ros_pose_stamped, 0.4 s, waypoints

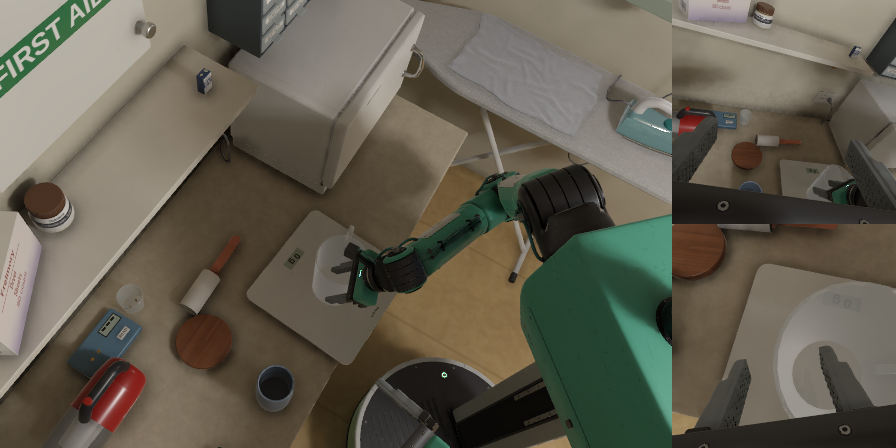R 381 -340 161, 50 -29 -82, -44 -90 5, 60. L 507 -2 584, 43 -83 -35, -84 -51 18, 110. Camera 672 87 1399, -24 -41 -88, -95 27 13
right_pose: {position: {x: 0.3809, y: -0.3403, z: 0.1608}, orientation: {x: 0.930, y: -0.208, z: 0.288, w: 0.090}}
right_gripper: {position: 0.0596}
left_pose: {position: {x: 0.5073, y: -0.0024, z: 0.5844}, orientation: {x: 0.742, y: -0.355, z: 0.454, w: 0.341}}
left_gripper: {position: 0.1100}

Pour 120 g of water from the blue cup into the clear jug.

right_pose: {position: {x: 0.3989, y: -0.3103, z: 0.2043}, orientation: {x: 0.937, y: -0.175, z: 0.293, w: 0.075}}
right_gripper: {position: 0.0754}
left_pose: {position: {x: 0.5071, y: -0.0025, z: 0.5845}, orientation: {x: 0.742, y: -0.355, z: 0.454, w: 0.341}}
